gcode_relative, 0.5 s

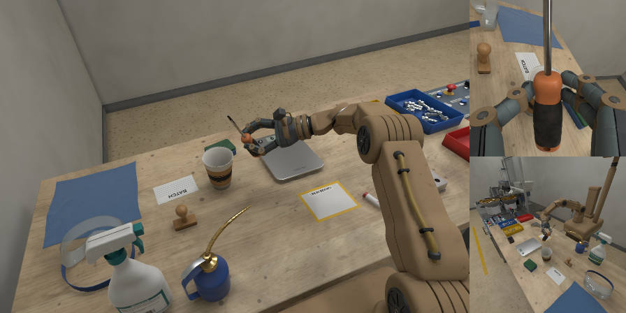R 544 42 203, 46 83 -31, 85 -31 43, 20, tips 0 -17 122, 10 18 123, -10 17 123. Camera 11 242 642, 72 -22 -66, -34 -94 -7

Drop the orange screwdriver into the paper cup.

G91 G1 X37.0 Y34.8 Z16.0 A13.3 B7.0 C-12.8 S5.4
